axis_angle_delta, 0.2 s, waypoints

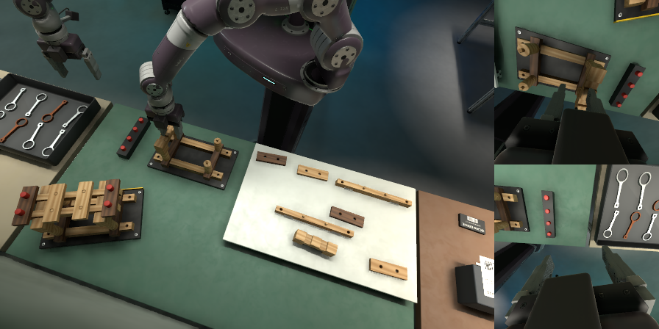R 510 -397 224, 0 0 -100, 64 -77 0, 94. L 431 -87 132, 0 -1 -100, 50 -87 1, 42. Base. Camera 650 388 819, -38 -28 -88, -67 74 5

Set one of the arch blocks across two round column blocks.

right position: 0.0 0.0 0.0; rotation: 0.06 -0.47 -0.88 0.7
left position: -1.6 14.5 -0.9; rotation: 0.02 0.02 1.00 20.7
base: 0.0 0.0 -0.1
